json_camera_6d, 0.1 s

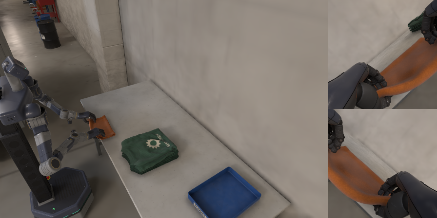R -508 216 1767, 36 48 80, 59 -78 20, 20, tips 15 29 124, 21 63 125, 4 65 125, -13 63 122, -28 65 109. L -613 114 1908, 50 61 61, -82 56 11, 20, tips 16 -27 125, 21 -63 126, 4 -63 125, -13 -63 121, -28 -65 109. Base. Camera 1231, -1 -81 -59
{"right": {"position": [-0.508, 0.216, 1.767], "rotation": [-0.721, -0.402, 0.565, 0.592, -0.781, 0.199], "gripper": 0.020, "thumb": [0.015, 0.029, 0.124], "index": [0.021, 0.063, 0.125], "middle": [0.004, 0.065, 0.125], "ring": [-0.013, 0.063, 0.122], "little": [-0.028, 0.065, 0.109]}, "left": {"position": [-0.613, 0.114, 1.908], "rotation": [0.277, 0.559, -0.782, -0.821, 0.560, 0.109], "gripper": 0.020, "thumb": [0.016, -0.027, 0.125], "index": [0.021, -0.063, 0.126], "middle": [0.004, -0.063, 0.125], "ring": [-0.013, -0.063, 0.121], "little": [-0.028, -0.065, 0.109]}, "base": [0.000, 0.000, 0.000]}

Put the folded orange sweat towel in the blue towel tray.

{"right": {"position": [-0.510, 0.218, 1.767], "rotation": [-0.721, -0.400, 0.566, 0.586, -0.788, 0.189], "gripper": 0.013, "thumb": [0.015, 0.035, 0.123], "index": [0.021, 0.060, 0.125], "middle": [0.004, 0.062, 0.125], "ring": [-0.013, 0.060, 0.122], "little": [-0.028, 0.062, 0.109]}, "left": {"position": [-0.615, 0.115, 1.908], "rotation": [0.277, 0.564, -0.778, -0.814, 0.568, 0.122], "gripper": 0.014, "thumb": [0.015, -0.032, 0.124], "index": [0.021, -0.060, 0.125], "middle": [0.004, -0.061, 0.125], "ring": [-0.013, -0.060, 0.121], "little": [-0.028, -0.062, 0.109]}, "base": [0.000, 0.000, 0.000]}
